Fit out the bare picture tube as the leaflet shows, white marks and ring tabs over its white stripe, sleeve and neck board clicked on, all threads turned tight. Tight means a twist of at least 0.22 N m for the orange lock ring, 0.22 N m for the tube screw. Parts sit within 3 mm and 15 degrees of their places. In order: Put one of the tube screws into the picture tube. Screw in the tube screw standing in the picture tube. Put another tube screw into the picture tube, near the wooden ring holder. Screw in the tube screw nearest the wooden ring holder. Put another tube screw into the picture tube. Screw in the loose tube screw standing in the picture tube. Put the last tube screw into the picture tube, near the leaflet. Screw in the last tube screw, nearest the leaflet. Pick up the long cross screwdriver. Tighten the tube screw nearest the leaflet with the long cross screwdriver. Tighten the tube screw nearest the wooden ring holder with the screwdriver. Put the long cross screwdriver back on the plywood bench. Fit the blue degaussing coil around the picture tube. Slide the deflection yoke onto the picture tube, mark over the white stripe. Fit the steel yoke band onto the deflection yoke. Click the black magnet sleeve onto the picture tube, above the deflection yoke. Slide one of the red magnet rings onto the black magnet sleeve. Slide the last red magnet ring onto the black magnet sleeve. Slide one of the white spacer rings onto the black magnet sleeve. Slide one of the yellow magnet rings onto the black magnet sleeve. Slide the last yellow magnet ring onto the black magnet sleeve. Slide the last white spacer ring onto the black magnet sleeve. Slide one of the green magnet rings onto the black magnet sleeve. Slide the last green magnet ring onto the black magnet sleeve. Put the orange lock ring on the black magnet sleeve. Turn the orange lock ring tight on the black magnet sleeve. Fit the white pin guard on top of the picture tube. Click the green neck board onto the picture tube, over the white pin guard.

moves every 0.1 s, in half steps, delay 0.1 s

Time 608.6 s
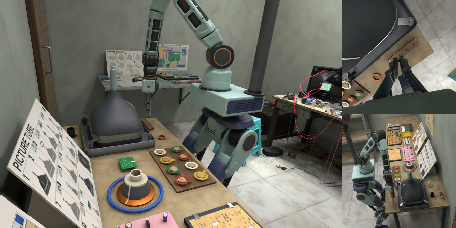C520 R474599530499600500496500600008e497449500

R492408458501464498500
R488412449499462497500
R482422435499462497500
R476432427501464498500
R474444419501464498500
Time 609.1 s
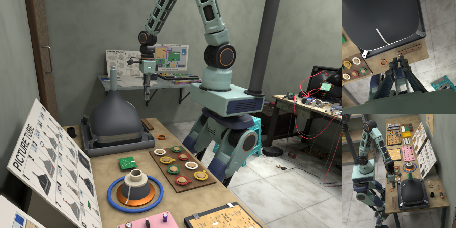C520 R471574517499600500462500593008e520436490

R467454414500464500500
R460468410500464500500
R457478409498464499500e492508467
R453488407498464499500
R449496409500464500500
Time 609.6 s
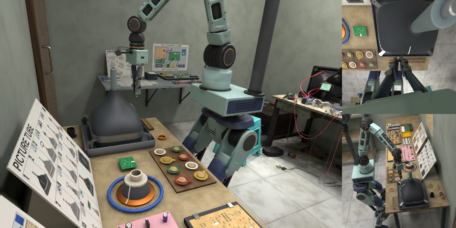C520 R461562493500600500433499574008e527434484

R445506414500464500500
R444514416498464499500
R443522417497464501500
R440528423497466501500
R438538428499466502500
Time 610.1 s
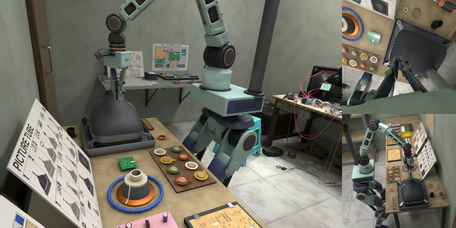C520 R446565469500600501412500547008e516442473

R436546432499464502500
R437556439497464501500
R441564448497464501500
R449572459498466504500e448562474
R462572469498470504500
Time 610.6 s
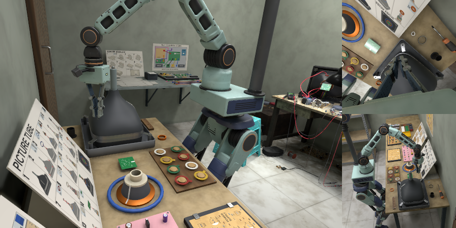C520 R430579451501600501401501514008e499458464

R479558485499478502500
R490540497499486502500
R497520501498492504500
R499506502
hold
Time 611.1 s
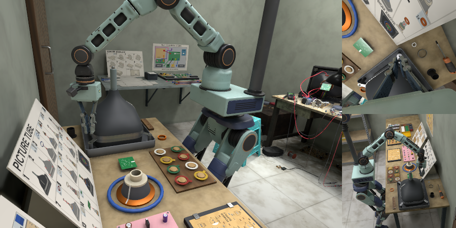C520 R424592446500600501400500496008e491468461

hold
R499514502
R498528504
R498532504
R501526503
